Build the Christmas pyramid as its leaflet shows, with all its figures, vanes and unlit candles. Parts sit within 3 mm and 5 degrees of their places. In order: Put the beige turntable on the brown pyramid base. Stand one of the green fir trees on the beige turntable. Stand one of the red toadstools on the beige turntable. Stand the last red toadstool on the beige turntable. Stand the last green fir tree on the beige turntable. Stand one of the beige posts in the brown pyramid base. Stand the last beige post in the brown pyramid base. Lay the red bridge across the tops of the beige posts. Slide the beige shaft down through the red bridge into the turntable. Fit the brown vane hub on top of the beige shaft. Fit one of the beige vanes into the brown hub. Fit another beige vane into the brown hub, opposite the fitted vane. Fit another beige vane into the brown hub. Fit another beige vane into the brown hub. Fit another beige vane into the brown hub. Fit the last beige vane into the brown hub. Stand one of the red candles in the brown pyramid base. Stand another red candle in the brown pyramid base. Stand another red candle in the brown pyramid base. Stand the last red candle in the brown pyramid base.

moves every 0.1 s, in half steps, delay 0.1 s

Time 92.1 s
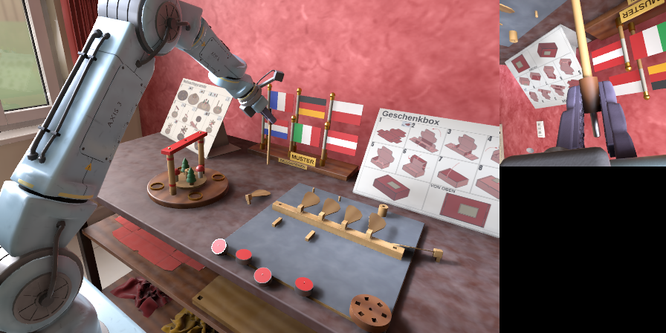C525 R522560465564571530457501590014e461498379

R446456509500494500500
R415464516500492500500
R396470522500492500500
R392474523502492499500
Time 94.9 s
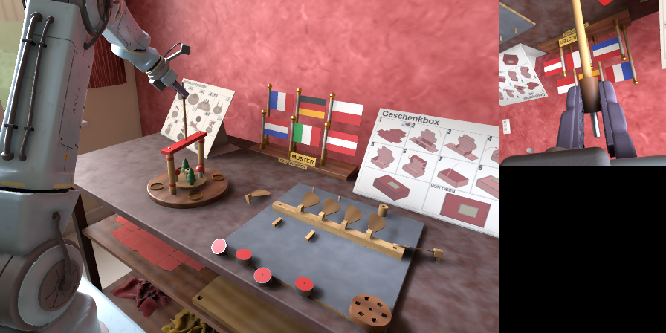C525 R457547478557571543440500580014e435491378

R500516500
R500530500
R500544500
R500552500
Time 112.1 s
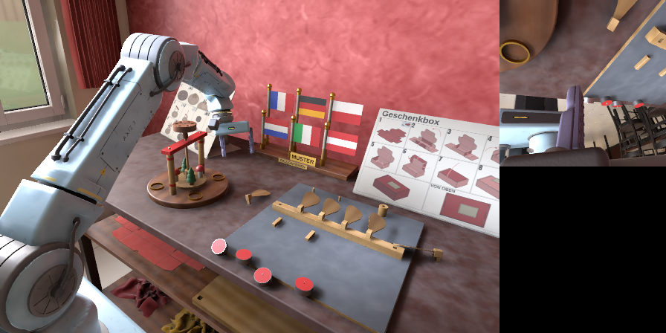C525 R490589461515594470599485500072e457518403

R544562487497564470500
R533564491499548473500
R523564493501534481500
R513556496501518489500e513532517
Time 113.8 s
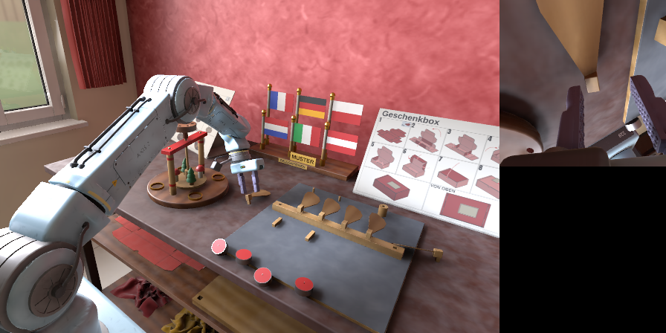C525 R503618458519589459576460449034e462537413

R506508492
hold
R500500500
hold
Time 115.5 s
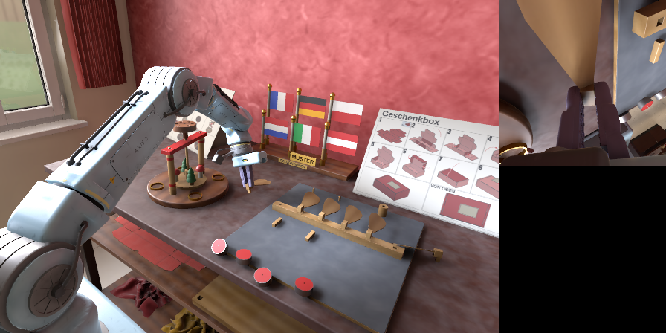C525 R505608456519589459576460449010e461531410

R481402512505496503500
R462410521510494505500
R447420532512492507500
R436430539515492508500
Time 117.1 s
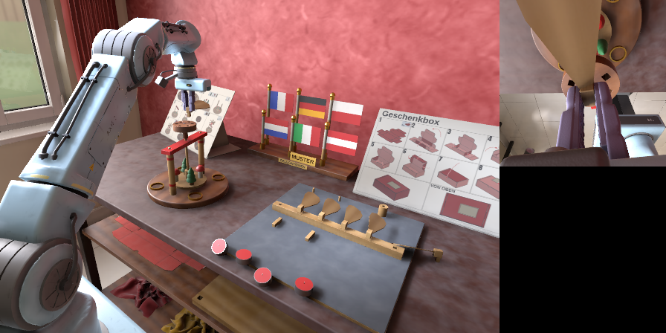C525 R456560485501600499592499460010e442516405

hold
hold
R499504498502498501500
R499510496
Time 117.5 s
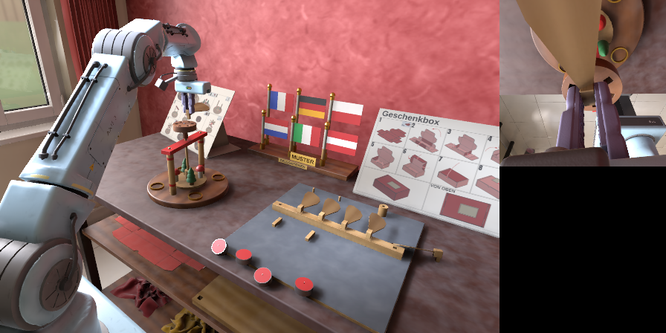C525 R456561485501600500592499460010e442516405

R499510496
R500508500
R500510500
R500514500
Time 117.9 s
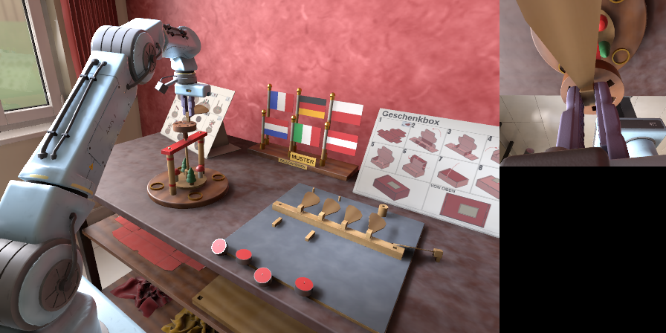C525 R456563484500600501592500461010e443514404

R500514500
R500514500
R500508500
hold
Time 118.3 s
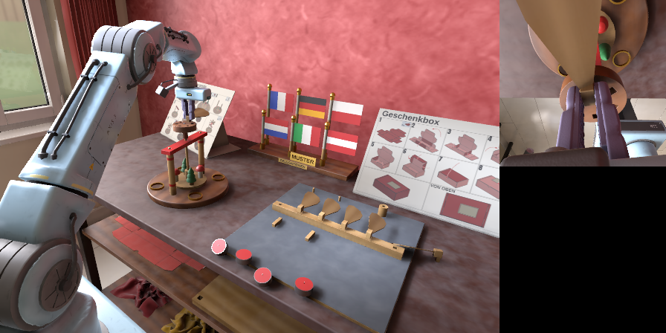C525 R456566484500600501592500461010e443514404

hold
R500500500500498500510
R500500500500498500505
hold
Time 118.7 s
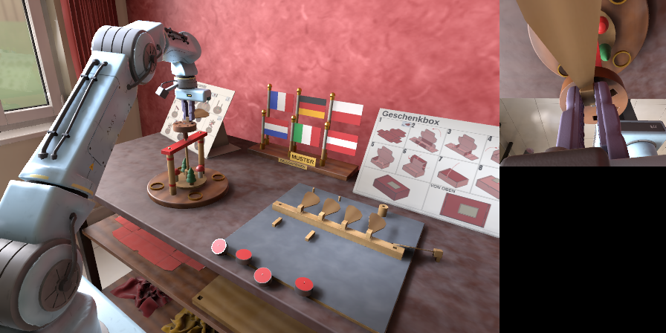C525 R456567484500600501592500462011e443514404

hold
hold
hold
R500482500500500500507
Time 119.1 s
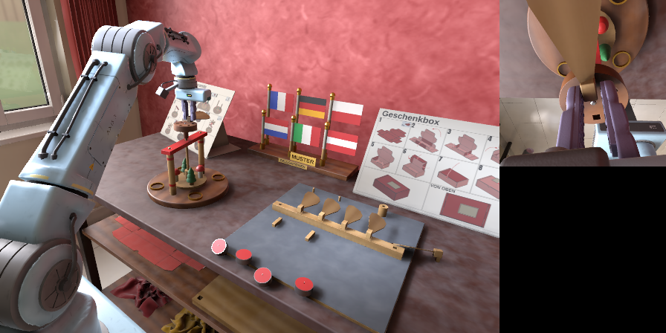C525 R456567484500600501593500462016e443514404

R502464499500502500500
R519462494498510501500
R540474488498520501500
R561508480496532501500
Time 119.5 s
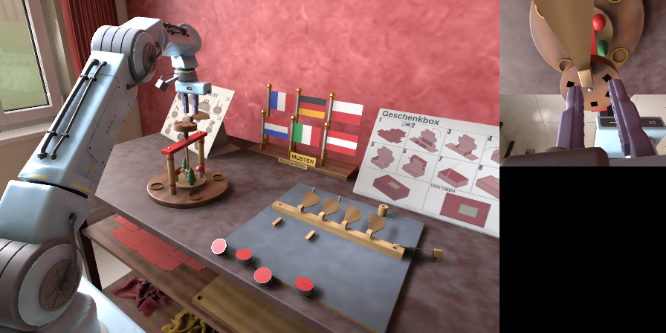C525 R458561484500600500591500459023e443514404

R574538475496540501500
R582554474494542500500
R582554474494540500500
R582554474496540499500
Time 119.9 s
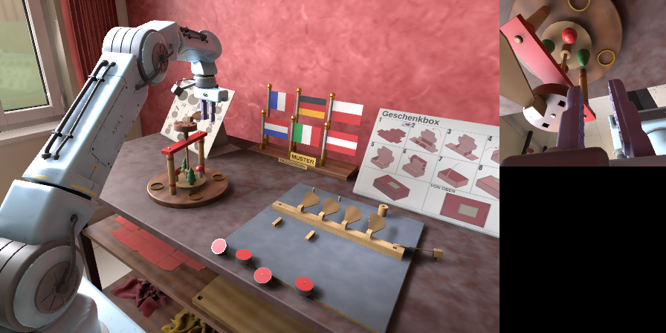C525 R473567479499600497576499435023e450515403

R582554474496542499500e543516498
R576552476496540499500e542520500
R572554477495536497500e537522504
R546546485498524499500
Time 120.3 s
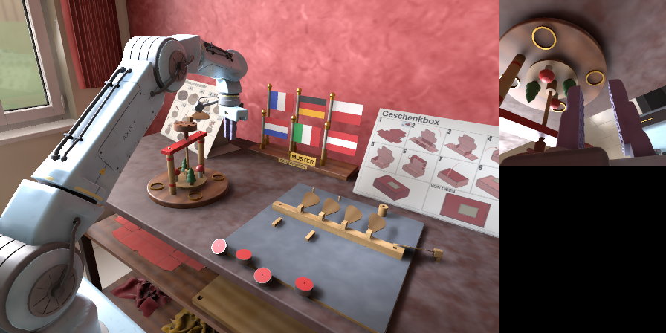C525 R491579473498600494552496415023e459518403

R521536492498512501500
R506520498
hold
hold
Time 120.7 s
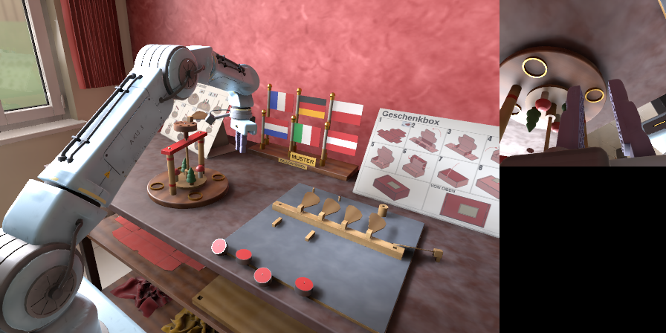C525 R497587471497600492542494409023e462521404

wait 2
B500499500
B500495500
B500487500
B500478500
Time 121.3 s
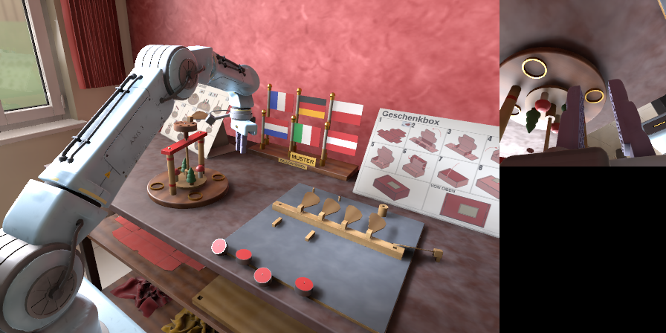C525 R498587470497600492542494410023e463521403

B500468500
B500460499
B501454499
B501448499
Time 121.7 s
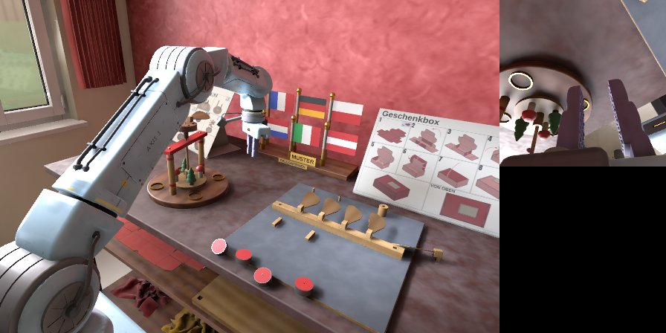C525 R509587462497600492542494410023e474521395

B501442500
B501438500
B501436499
B501434499
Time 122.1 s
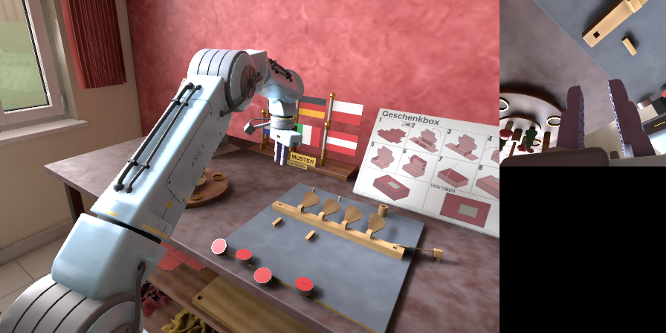C525 R529587448497600492542494409023e494521381

B501435499
B501436500
B501438500
B501443499
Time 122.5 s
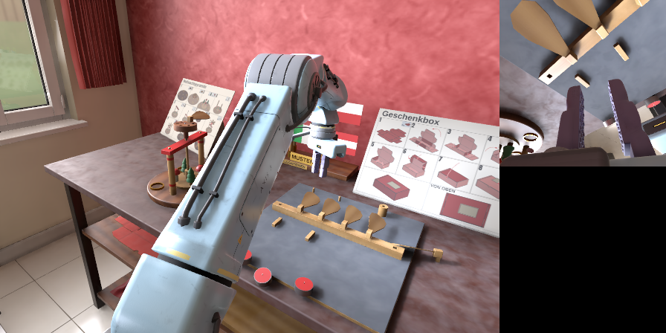C525 R553587430497600492542494409023e518521363

B501448499
B501453499
B501460500
B501469500
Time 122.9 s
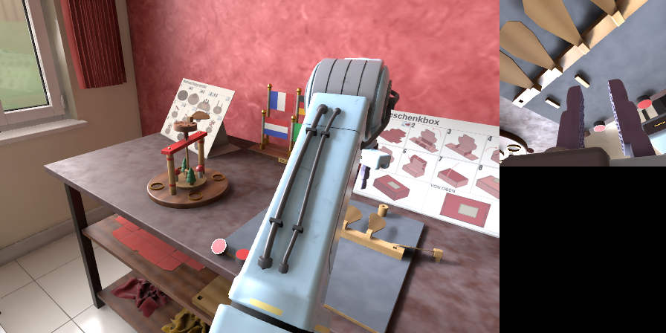C525 R573587416497600492542494409023e537521349

B500478500
B500486500
hold
hold
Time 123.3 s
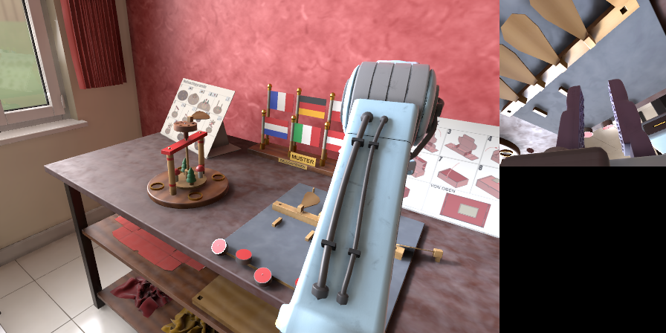C525 R581586410497600492542494409023e546521343

hold
hold
hold
hold
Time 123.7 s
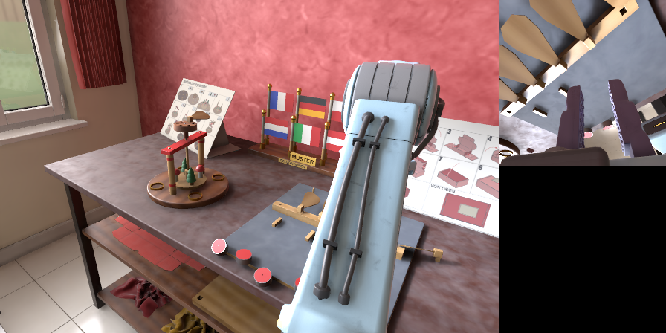C525 R581587410497600492542494409023e546521343

R517512495498510501500
R538526487498522499500
R563542480495534497500
R578552475494542495500
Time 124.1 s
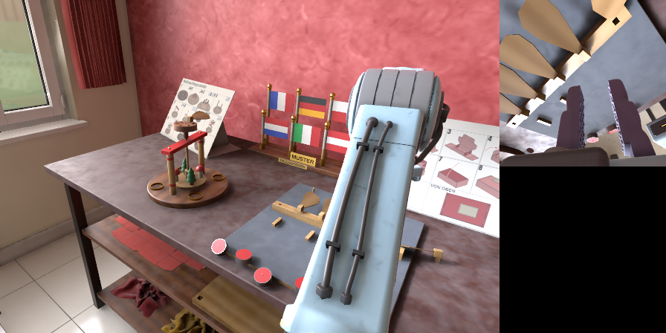C525 R587590408497600491531493405023e548523344

R588560473493548496500
R589560470493550496500
R588560473494548493500
R582556474494544493500
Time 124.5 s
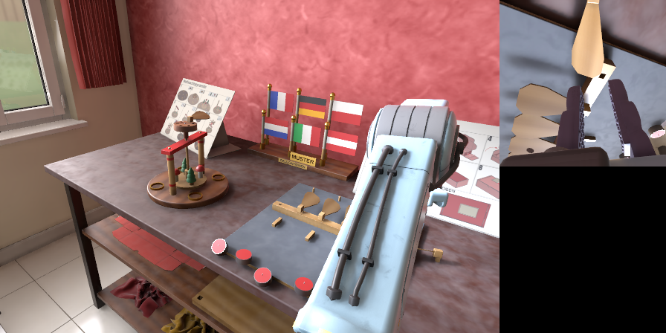C525 R606603402496599487495487401023e558535346

R565544479494536495500
R544530485497524497500
R519514493499512498500
R506504498
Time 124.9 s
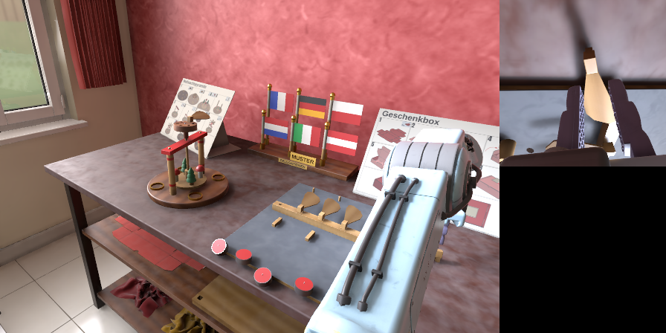C525 R618612397495599485471484406023e566548346

hold
hold
hold
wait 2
R499498502
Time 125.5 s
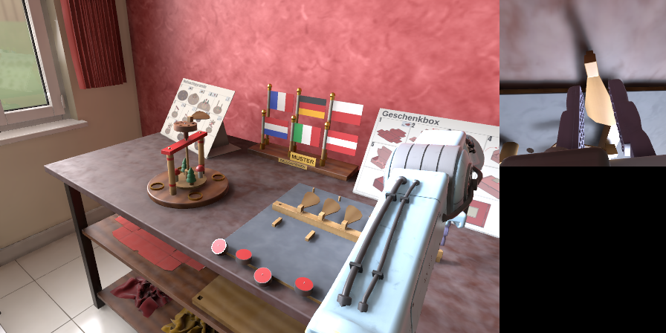C525 R619612398495599485470484406023e567548346

hold
hold
hold
R503512495
R508522491
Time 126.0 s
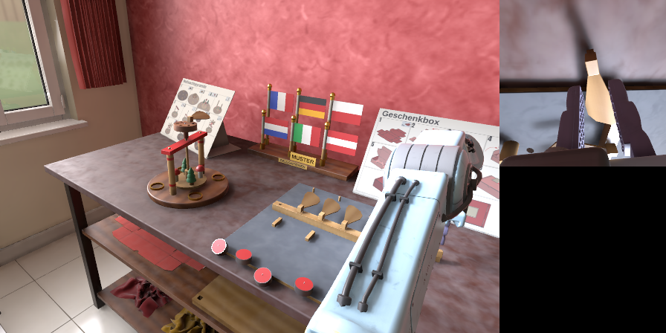C525 R619612398496599485470484406023e567548346

R507528490
R501532489
R499528490
R498518492
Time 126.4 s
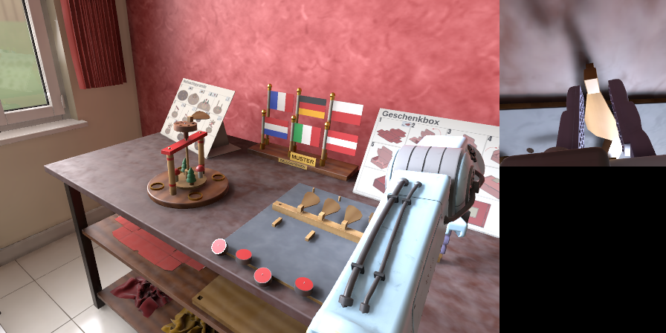C525 R620618396495599485471484406023e567549346

R498508494
hold
hold
R500500500499500502477
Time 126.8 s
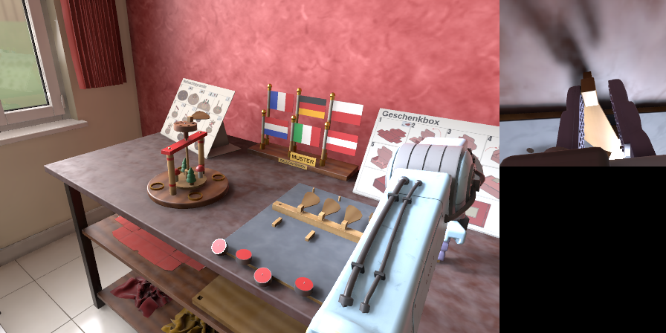C525 R619620395495599485471484406023e567548346

hold
R502500499500500500500
hold
hold
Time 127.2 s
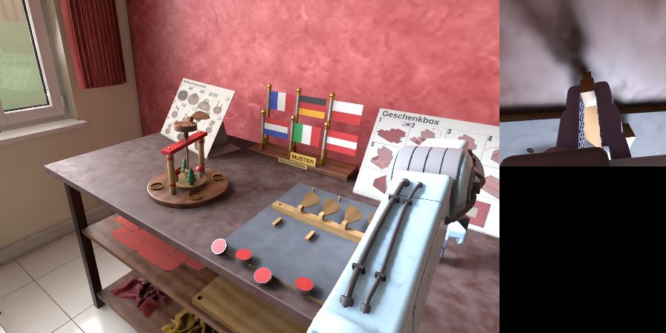C525 R619620395495599484471484406011e568549346

hold
R498496501
R499482502
R494464502500498500500
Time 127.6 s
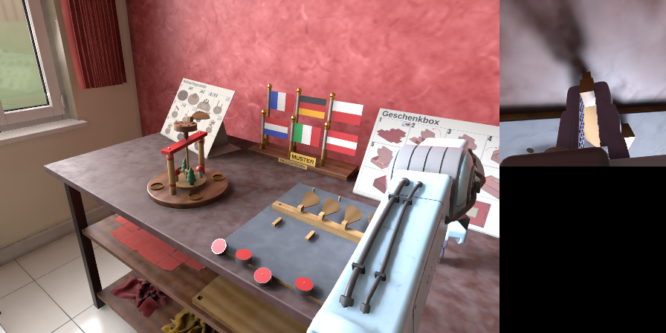C525 R619620395495599484471484406011e567549346

R466450506502482499500
R434444511504466499500
R417442516504460499500
R413444515504456499500
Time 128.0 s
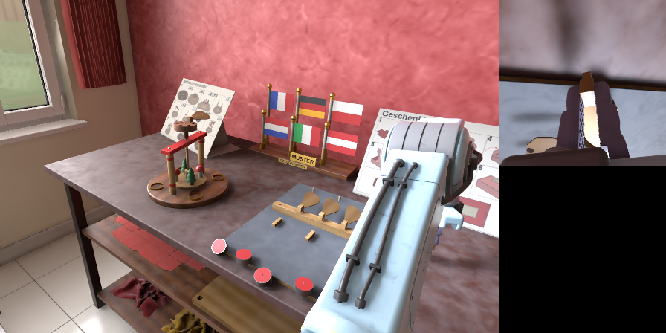C525 R612610396497599486483485402011e561537345

R411444515504454501500
R409444516504454501500
R413446515502456501500
R417448516502458501500
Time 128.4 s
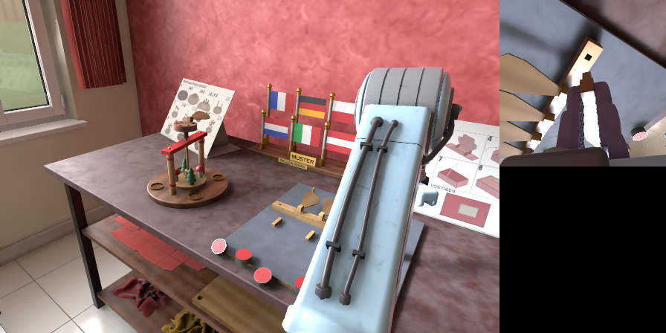C525 R592598400502599489518489402011e548521341

R437460512502468501500
R457474508502478501500
R478488504
R492496500501496502500
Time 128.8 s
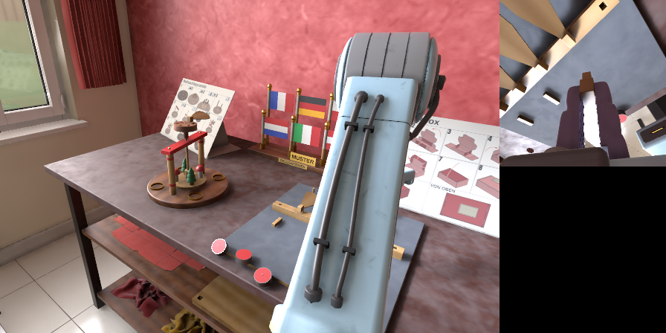C525 R578589402504600492542491410011e541513338

R500500500
hold
B500501500
B500505500
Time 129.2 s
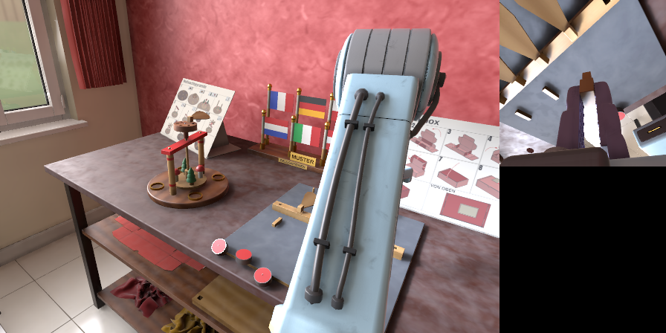C525 R577588403504600492544491410011e541512338

B500513500
B499522500
B499530499
B500538499
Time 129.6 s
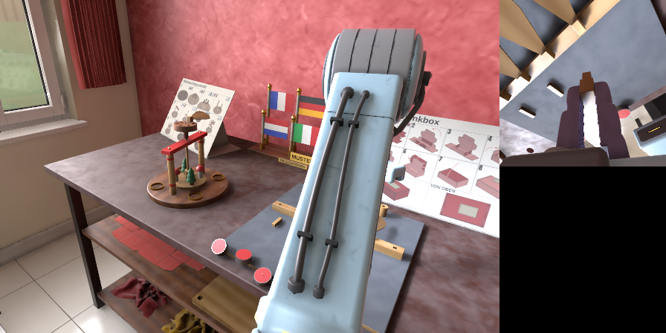C525 R573588406503600492543491410011e536512341

B499545499
B498552499
B499557499
B499562499
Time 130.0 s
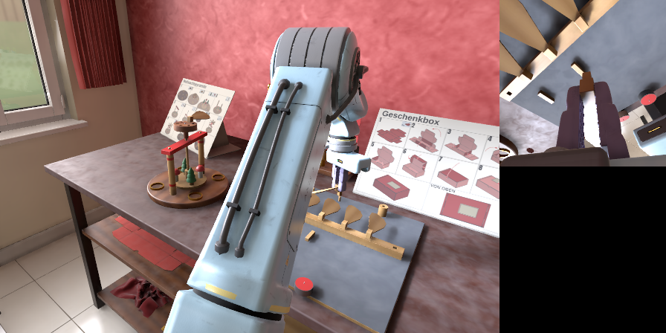C525 R557588416504600492543492410011e521512352

B498564500
B498565500
B499566499
B499566498
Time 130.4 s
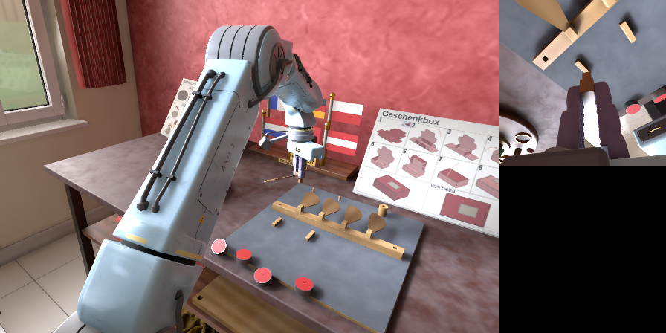C525 R535588433504600492543491410011e498512368

B498563499
B498560499
B498557499
B499551499
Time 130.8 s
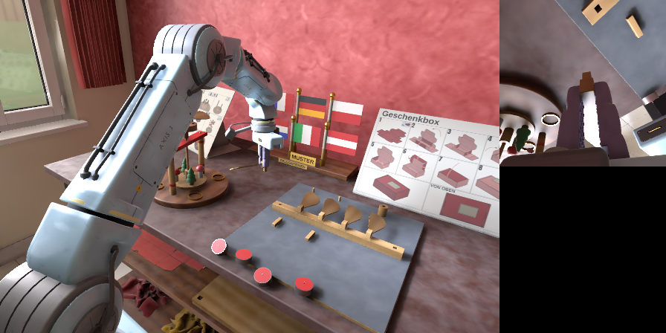C525 R512588450504600492543491410011e476512385

B499544499
B498537500
B499529500
B500521500
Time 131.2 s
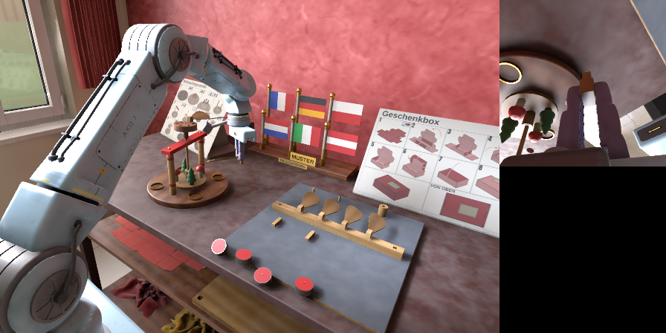C525 R496588461504600492542491410011e459512397

B500513500
hold
hold
hold
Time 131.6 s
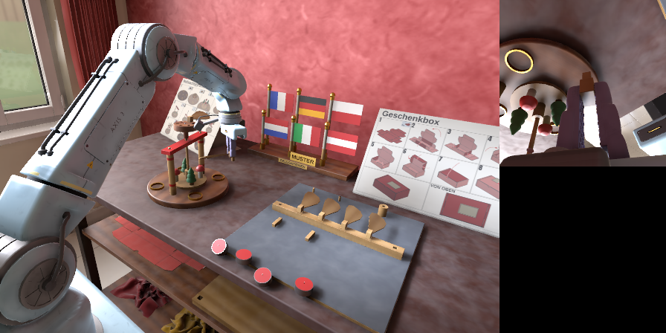C525 R491588465504600492542491410011e454512400

hold
hold
hold
R498478501
R494452502500496500500
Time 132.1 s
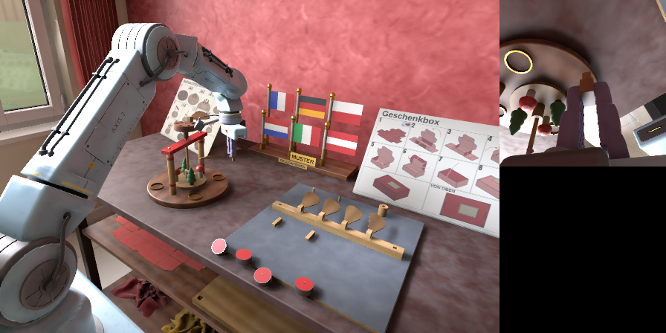C525 R492588465504600492542491410011e455512400

R480426504502490499500
R465414508502480501500
R441416511502468501500
R421432514502458501500
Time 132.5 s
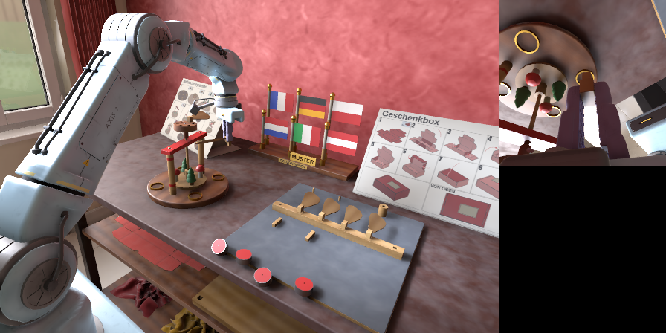C525 R487574466504600494550493414011e451508397

R404450519503450503500
R399466519504446505500
R395474520504444505500
R401480518504448505500
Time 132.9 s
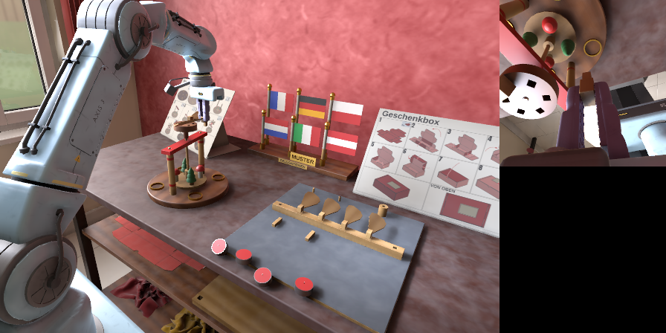C525 R467562470503600497578496437011e443502394

R427500513503462503500
R460518505502480501500
R484516502501492502500
hold
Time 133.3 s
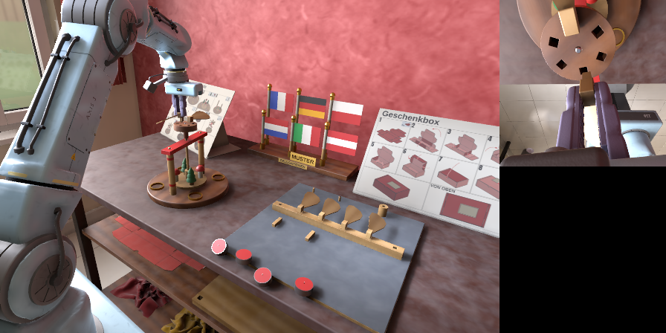C525 R451561473502600500593498462011e439501393

R500500500500500500500
R502500499
hold
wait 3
R502500499
